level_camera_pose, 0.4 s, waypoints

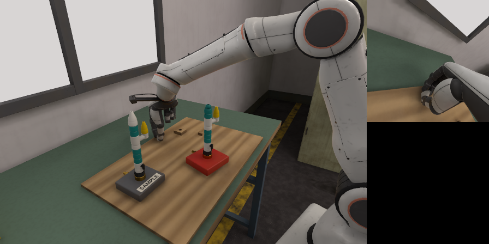R -106 433 786, 1 100 0, -29 0 96, 10, tips 21 51 175, 34 82 178, 9 82 177, -14 58 84, -30 58 76. Camera 1290, -1 43 90, 100 2 0
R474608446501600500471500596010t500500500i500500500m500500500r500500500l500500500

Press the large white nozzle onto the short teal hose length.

R475599445500600500471500596000t504532487i496481493m499484492r500501496l500501496
